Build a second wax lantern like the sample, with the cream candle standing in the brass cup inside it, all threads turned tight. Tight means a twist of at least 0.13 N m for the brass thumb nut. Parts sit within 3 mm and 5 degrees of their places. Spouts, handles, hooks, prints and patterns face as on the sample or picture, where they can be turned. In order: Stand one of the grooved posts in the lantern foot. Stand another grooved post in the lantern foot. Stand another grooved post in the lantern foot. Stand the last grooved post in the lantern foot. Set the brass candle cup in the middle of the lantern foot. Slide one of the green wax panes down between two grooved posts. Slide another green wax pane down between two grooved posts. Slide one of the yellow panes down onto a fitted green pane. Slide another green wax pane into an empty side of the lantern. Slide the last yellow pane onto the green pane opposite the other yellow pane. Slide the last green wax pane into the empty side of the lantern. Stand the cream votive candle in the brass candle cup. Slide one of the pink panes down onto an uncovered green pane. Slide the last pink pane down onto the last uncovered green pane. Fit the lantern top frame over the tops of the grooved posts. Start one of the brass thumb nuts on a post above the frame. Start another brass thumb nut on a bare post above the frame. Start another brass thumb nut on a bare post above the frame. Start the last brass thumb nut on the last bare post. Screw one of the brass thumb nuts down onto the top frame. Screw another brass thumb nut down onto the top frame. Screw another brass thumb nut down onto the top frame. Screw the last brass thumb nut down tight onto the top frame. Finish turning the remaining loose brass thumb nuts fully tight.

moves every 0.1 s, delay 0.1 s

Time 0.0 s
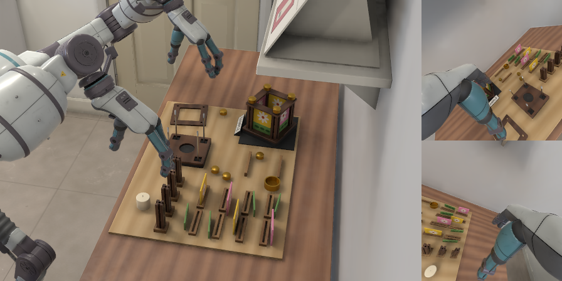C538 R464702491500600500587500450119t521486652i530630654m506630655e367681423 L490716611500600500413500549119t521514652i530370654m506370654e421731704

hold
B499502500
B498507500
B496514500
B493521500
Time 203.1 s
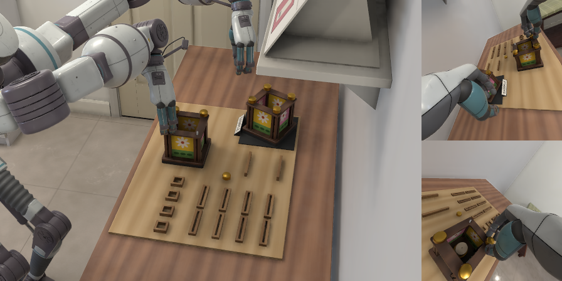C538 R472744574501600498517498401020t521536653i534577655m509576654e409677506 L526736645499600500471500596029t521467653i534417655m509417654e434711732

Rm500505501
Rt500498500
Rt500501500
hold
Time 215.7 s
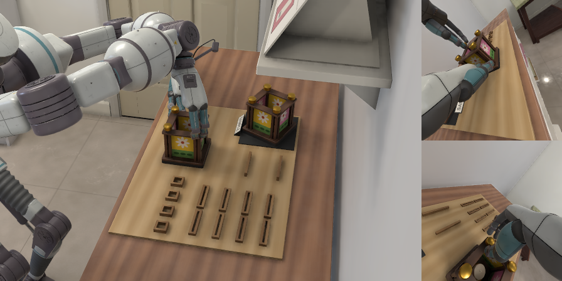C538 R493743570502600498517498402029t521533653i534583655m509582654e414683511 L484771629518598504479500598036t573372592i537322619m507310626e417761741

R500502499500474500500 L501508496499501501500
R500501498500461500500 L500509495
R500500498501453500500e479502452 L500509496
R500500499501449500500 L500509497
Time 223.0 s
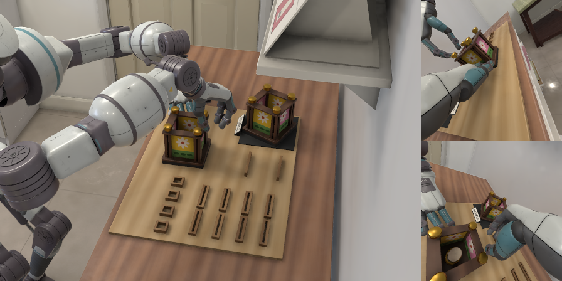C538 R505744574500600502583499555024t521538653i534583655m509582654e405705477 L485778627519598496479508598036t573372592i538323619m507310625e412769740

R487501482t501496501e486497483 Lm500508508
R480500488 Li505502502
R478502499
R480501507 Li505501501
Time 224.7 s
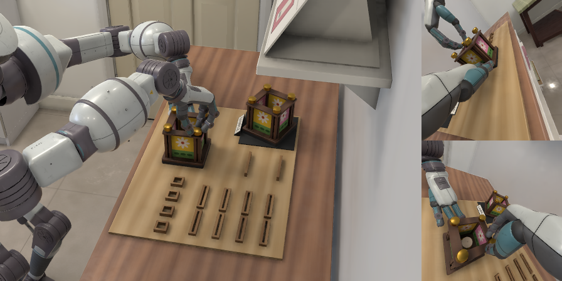C538 R493744571501600502584498555018t521538654i534573655m509578655e397704468 L485778627519598496479508598036t573372592i538323619m506310626e412769740

R502501500500511500500e497486502
R502501500500521500500t501506499i499497498m500496499
R502501500500532500500t501513496i499496497m500494497e505490510
R503500500500539500500t502516495i499495497m499492497
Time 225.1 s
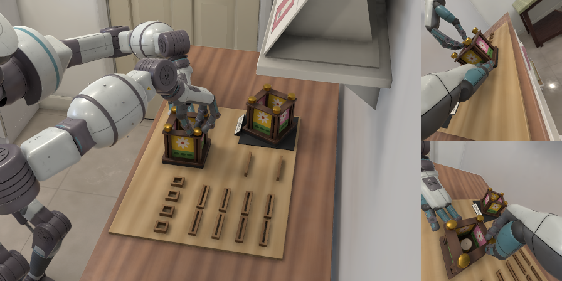C538 R493744571501600502591498541014t521538653i533566655m509579655e397699470 L485778627519598496479508598036t573372592i538323620m506310626e412769740

R504501499500542500500m499491497
R504500499499543500500i499495499
R504500498498544500500m500491497e516473538
R504500497498543500500t499513496i499495498e517475542
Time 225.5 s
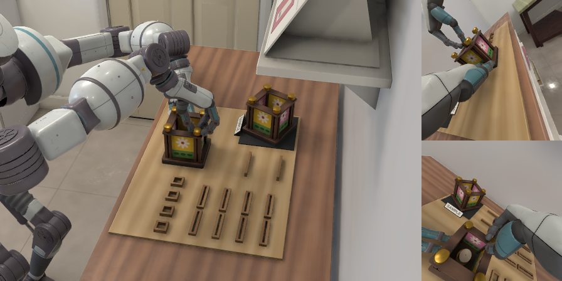C538 R494744571502600502598499482010t523541652i533565654m509578654e402693479 L485778627519598496479508598036t573372592i538323619m506310626e412769740

R503500497498543500500t499514496m500491496e518481544
R503500497499543500500
R502500497499543500500e519494544 Li505503503
R502500497499543500500
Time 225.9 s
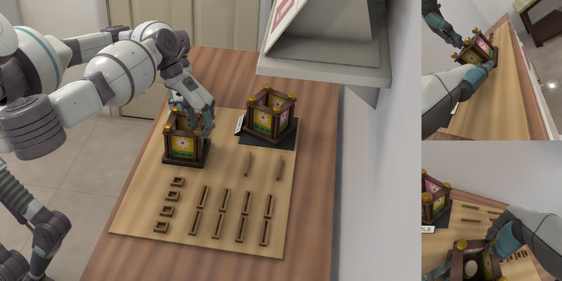C538 R495744571502600500568498426010t523540653i533564653m509577654e409686496 L485778627519598496479508598036t573372592i538322619m506310625e412769740

R501500497498543500500e517502542 Li504503503
R501500497498543500500e512495543
R500500497499542501500e505479548
R500500497499541501500e499472550 Lm500509509
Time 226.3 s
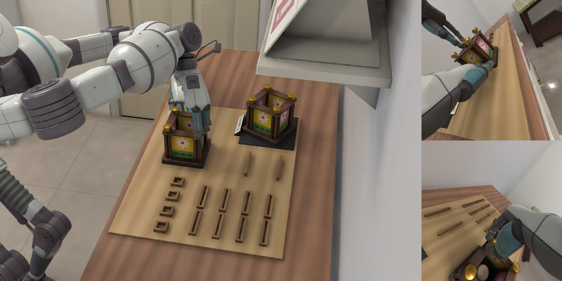C538 R495744570502600498510497401010t522540653i533564653m509578654e416685514 L485778627519598496480508598036t573372592i538323619m506310625e412769740

R500499497499536500500i499497500m499491497e498477545
R500499498499528500500e498486535
R499500498500515500500
hold
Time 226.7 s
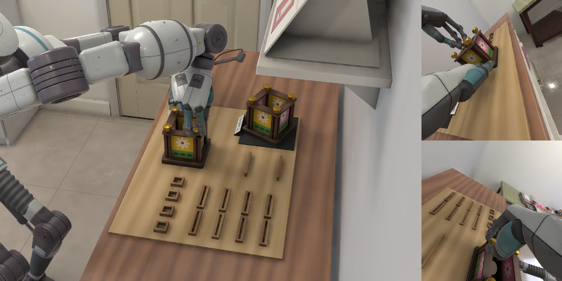C538 R495744569500600496458497409010t521540653i533564654m509578655e416676532 L485778627519598496480508598036t573372592i538323619m506310625e412769740

R500500499
hold
Rt500511497i500498499m500493497 Li504503503
Rt500504499i500499500m500497499
Rt500499500i500501500m499500500 Lm500509510
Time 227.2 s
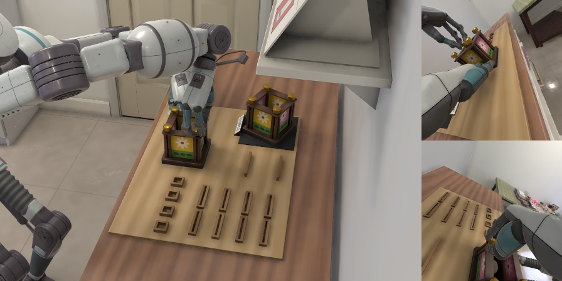C538 R495744569500600496454497411012t521539653i533564654m509578655e416676533 L485778627519598496480508598036t573372592i538323619m506310625e412769740

Rm500501500
Ri500501500
Rt500500499i500502500m500501500 Li504503504
Rt500498500i500504500m500503500
Rt500493500i501511500m500506500
Ri501515500 Li504503503
Rt500496500i500516500m500502499 Li504502502
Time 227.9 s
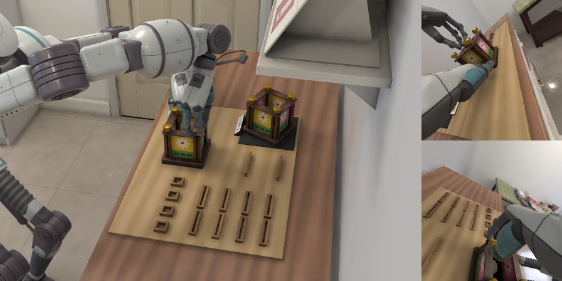C538 R495743569500600496454497411020t521535653i533570654m509582655e416676533 L485778627519598496480508598036t573372592i538323620m506310626e412769740

R501502500500500500500t500500501i499508500m500499499 Li504503502m501509509
Rt500502501i500502501m500498500 Li504503503
Rt500502500 Li504503503
hold
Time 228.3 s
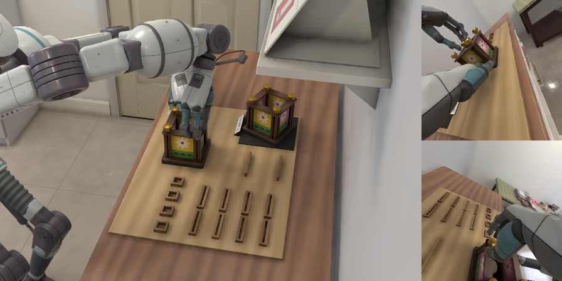C538 R494743569500600496454497411031t521532654i533583654m509584654e416676533 L485778627519598496480508598036t573372592i538323619m506310626e412769740

hold
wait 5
R502499499e498496503
R502491499e495490506
R501482500500497500500e494487505 L500507500
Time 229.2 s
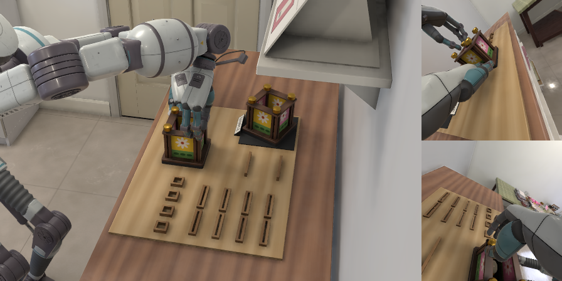C538 R495743569500600496455497411029t521533653i534583655m509583655e415675534 L485778627519598496480508598036t573372592i538323619m506311626e412769740

R500481501500481501500e494492486 L500501500
R500485502500465501500e496502464 L499495500
R501489505501457500500e498512453 L499493499
R502492508501456500500e496510458 L499496498m501507507
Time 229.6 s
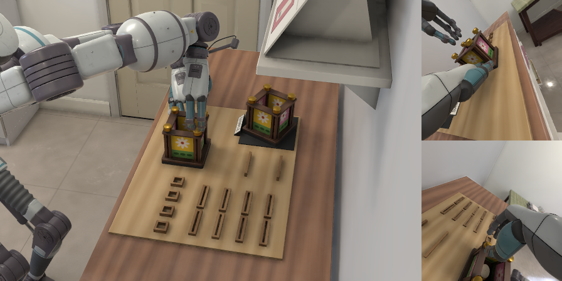C538 R495735570500600496488496401029t521533653i534583655m509583655e413673528 L485776627518598499480505598033t573372592i540325621m506313629e414766740

R502495513501456500500 L499503499i501500500m501505505
R502497517501456500500e494510464 L499509500m501503504
R502500518501456500500e496516463 L499513500i500498498m501503503
R503502516501456500500e493513464 L500515498i501498499m501503504
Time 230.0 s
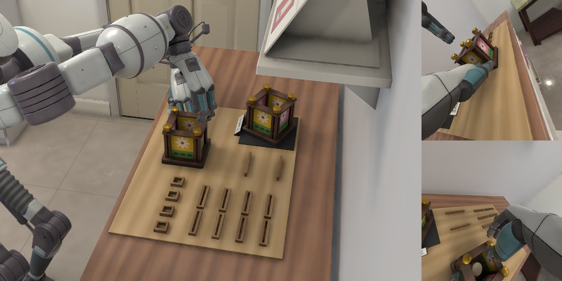C538 R495733576501600498551497414029t521533653i534583655m509583655e411676512 L484776627518598500479504598034t573372592i539325621m506312628e415764740

R504502516502456500500e491511465 L500514498i501499499m502504504
R503502517502455500500e492515466
R504502517502455500500e494520468 Lm503504504
R504503515502456501500e497526471 Lm503505505
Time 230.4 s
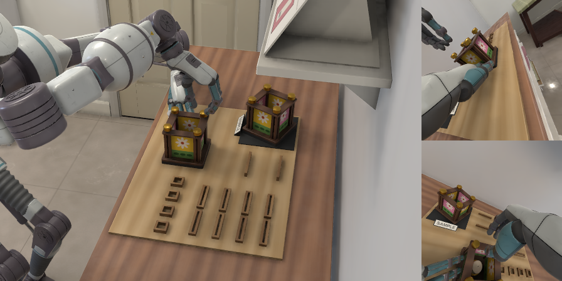C538 R496733584502600499593498463029t521533653i534583655m509583655e408682498 L484778627519598496480508598036t573372592i537323619m505310626e412769740

R504505513502456501500e499533472
R503508511502456501500e500536475 Lm504505505
R503513506502456501500e502540479
R503515503502459501500e503536485
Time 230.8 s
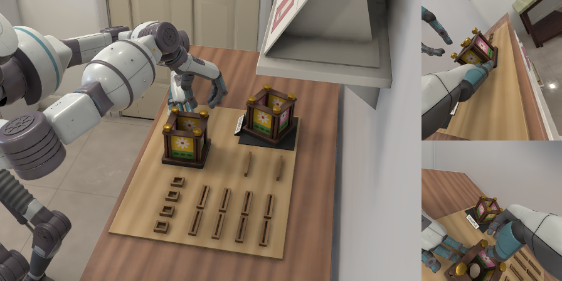C538 R497735590501600500596499527029t521533653i534583655m509583655e408693488 L484778627519598496480508598035t573372592i537323619m505311626e412769740

R503511500503475500500e501520491 Lm504505506
R502505500502491500500 Li503500500m504505506
Lm504505506
hold
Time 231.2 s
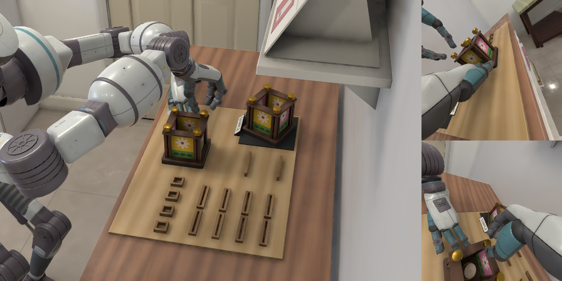C538 R498738590501600501583499555029t521533653i534583655m509583655e408702484 L484778627519598495480508598035t573372592i537323619m505311626e412770740

hold
R502507498501501501500 Lm505505505
R502512498
R502515498
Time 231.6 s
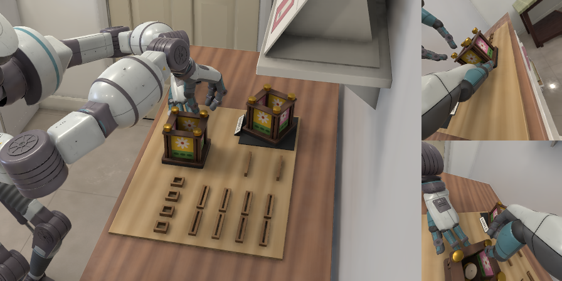C538 R498740590500600502584499554029t521533653i534583655m509583655e408703484 L484778627519598496479508598036t573372592i538323619m506310626e412770740

R502513499500500501500
R504509501
R506504504
R504501509 Li502500500
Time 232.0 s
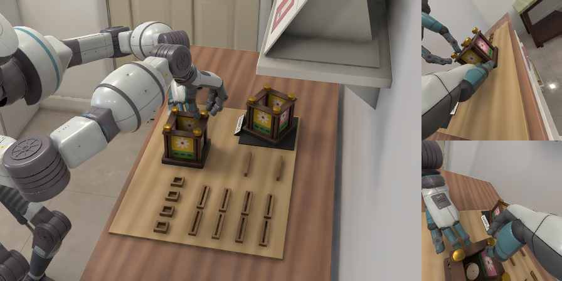C538 R499744591499600502584500554030t521533653i534583655m509583655e409706484 L484778627519598496479508598035t573372592i538323619m506311626e412770740

R501501514
R505501516t502505500e506497512
R512501514e508498515
R518501506t501507499e506499512
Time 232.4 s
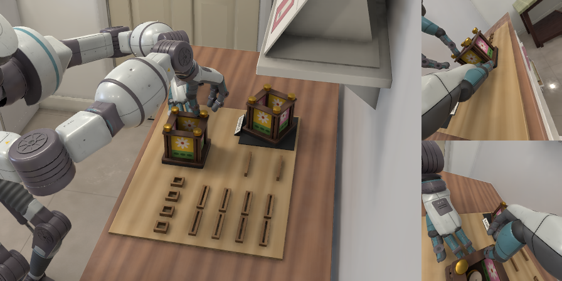C538 R500744597499600502584500555033t522529654i534583655m509583655e412705488 L484778627519598496479508597035t573372592i538323619m506311626e412770740

R520501499t498507499
R518501490t497506499 Li502500500m505505506
R513501484t495502499
R505501480 L500507497
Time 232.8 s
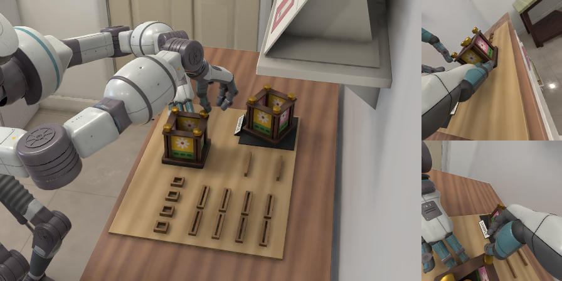C538 R506744597499600502584500554023t524539653i534583655m509583655e414705493 L484779627519598496479508598036t573372592i538322619m506310625e412769740

R498501480t496496500 Li501500501
R491501484t497493501 Lm504506507
R485502490t498490502
R483502498t500490502e492495489 Li501502503
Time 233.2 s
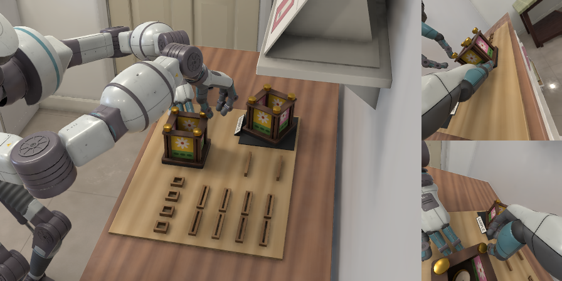C538 R505744590499600502584499554022t517540651i534583655m509583655e412707488 L485778627519598496480508598036t573372592i538322620m507310626e412770740

R484501506t504491502 Li500503503m504505505
R489501513t506494501 Lm504504504
R496502517t506498501 Li501501501m504504504
R505502516t505501500 Li502498498
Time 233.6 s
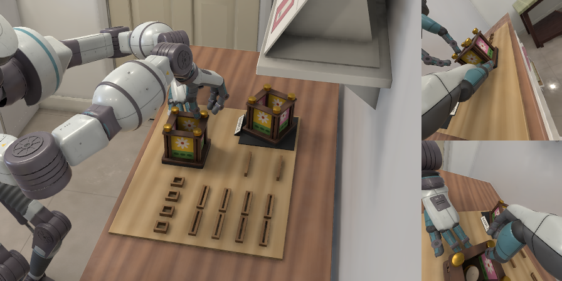C538 R499744593499600502584499554035t519528654i534583655m509583655e410705485 L484778627519598495480508598035t573372592i537323620m506311627e412770740

R511501513t504504500
R516501506t502506500 Li501500499
R519501499t500507499 Li501500499
R518501490t498507499e502502503
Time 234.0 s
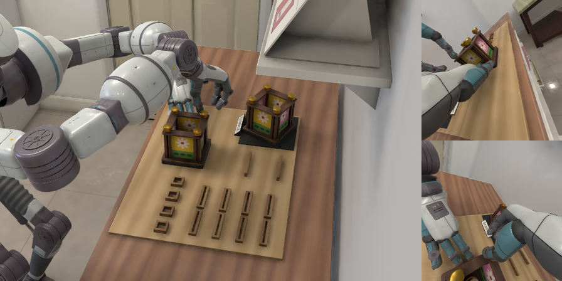C538 R503744599499600502584500554033t526529654i534583655m509583655e414705491 L484778627519598496479508598036t573372592i537322619m506310625e412769740

R514501484t495505499e497501495 Li502500500
R505501480t493501500e495501490
R498502480t493498500e493502486
R490502483t494493501 Li501501501
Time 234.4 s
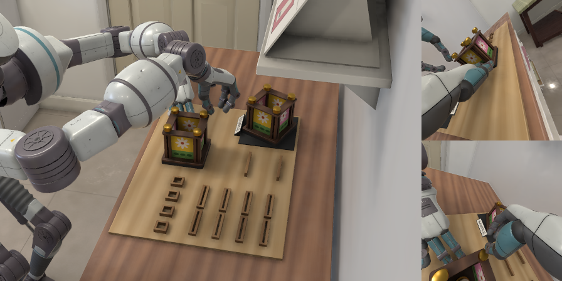C538 R507744593499600502584500554021t523542652i534583655m509583655e414706491 L485779627519598496480508598036t573372592i538322618m506310625e412769740

R485502489t497491501
R483502498t500490502 Lm504506507
R483501505t503491502
R486501505501500500500t505495501 Li502501501
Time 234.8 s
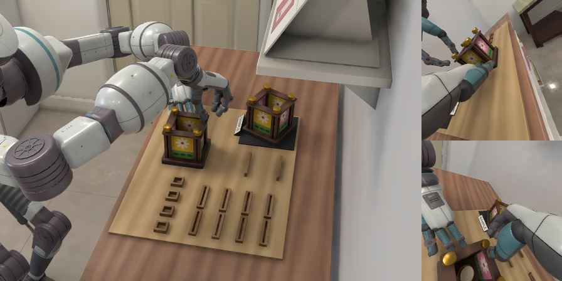C538 R501744590500600502584499554030t515533653i534583655m509583655e410706485 L484778627519598496480508598036t573372592i537323619m506310626e412770740

R489502502t506498501
Rt504501500 Lm504505506
R499501498t502503500 Li501501502
Rt500504500 Li501501502m504504504
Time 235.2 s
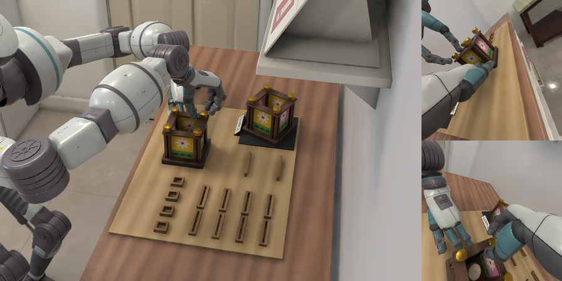C538 R497744591500600503584498554033t522530654i534583655m509583655e409706483 L484778627519598496479508598036t573372592i538323619m506310626e412769740

Lm504506506
R501501499t500503500i500497500m500498500 Lm504505505
R500501500500499499500t500506500i500494500m500495500
R499501501t500507500i500494500m500495500 Li502501501m504505505
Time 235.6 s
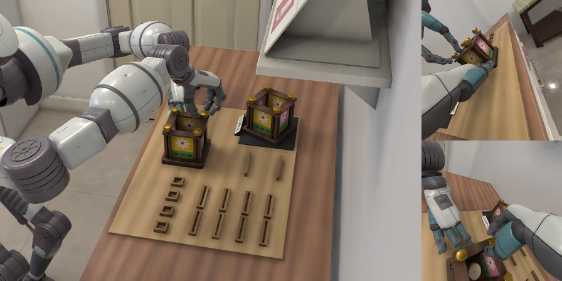C538 R497744591500600503584499554027t522534654i534581655m509582655e409706483 L484778627519598496480508598036t573372592i537323619m506310626e412769740

R500501500500500499500t500507500i500493500m500494500
Rt500504500i500493500m500499500
Rt500501499i500493499
R501502499500502500500i500493499 Lm504505506
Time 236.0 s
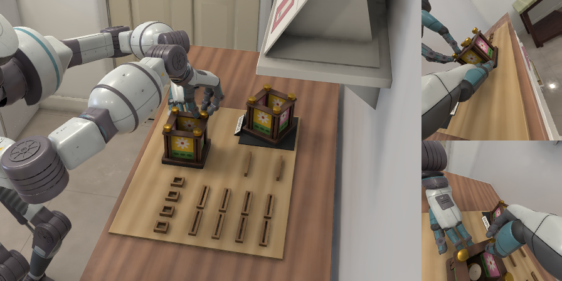C538 R497744592501600503584497555016t522539654i534572655m509579655e409706483 L484778627519598496480508598036t573372592i537323619m506310625e412769740

R502502499500511500500i500494500e498486503
R503501500500522500500
R503500500500534500500t500508498i499499499m500496498e506488515
R503501500500542501500t502514497i498498498m499493498
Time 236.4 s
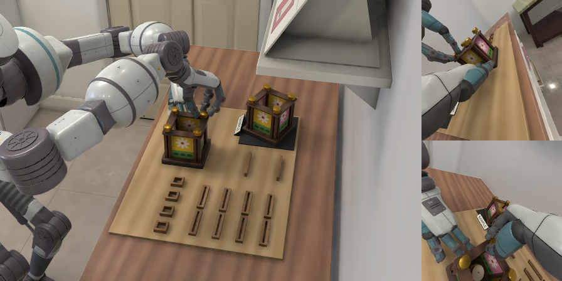C538 R497744592502600502594498535014t520538654i534566655m509579655e408701484 L484778627519598496480508598036t573372592i537323619m506310626e412770740

R504501499500546500500t503519495i498496497m499490496
R504501499499546500500t503517495
R504500498499546500500t502517495i499494498m500490496e513477545
R504500497498547500500i499495498e512478549 Lm504506506
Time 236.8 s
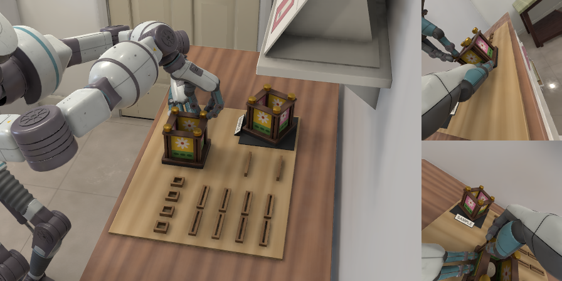C538 R498744592502600502595499469010t521541653i533565653m509578655e413695496 L484778627519598496479508598036t573372592i538322619m506310625e412768740

R504500496498547500500e511480552 Li502502502
R503500496498546500500t502511497i500499500m499492497e511486552
R502500496499546500500e512495551
R501500496499546500500m499491497e512504548
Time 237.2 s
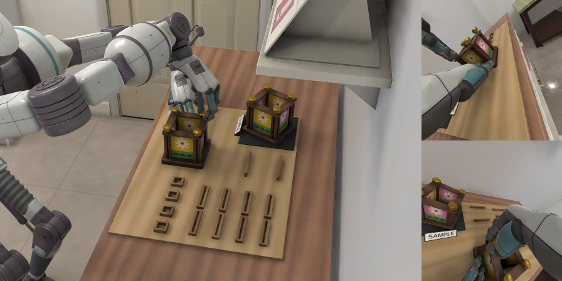C538 R499744591502600500554498416011t520541653i533565654m509579655e418688517 L485778627519598496479508598036t573372592i538322618m507310625e413768740

R501501497499546501500e507497551
R500501497499544501500t503513496i499498499e498479555 Lm504507507
R499500497499538501500t505515496m499489496e493475552 Li501503503m503507508
R498500497499530500500t507518495i499499499m498488495e493482541
